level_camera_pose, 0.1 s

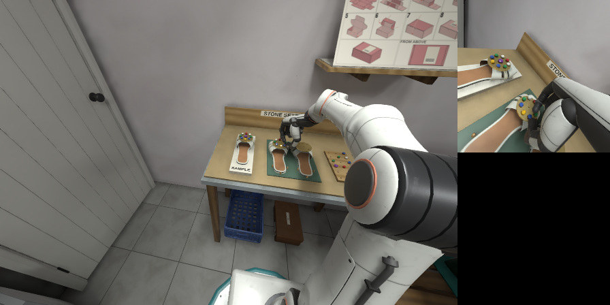R 290 460 621, 0 100 0, -21 0 98, 6, tips 24 46 155, 25 84 157, 9 62 94, -14 59 84, -31 58 76. Base. Camera 1364, 0 64 77, 100 0 0
R572615405500600500479500598006t500500500i500500500m500500500r500500500l500500500 B500500500

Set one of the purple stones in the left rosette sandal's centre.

R576613404500600500482500598010t500499500i500504500m500500509r500500504l500501504
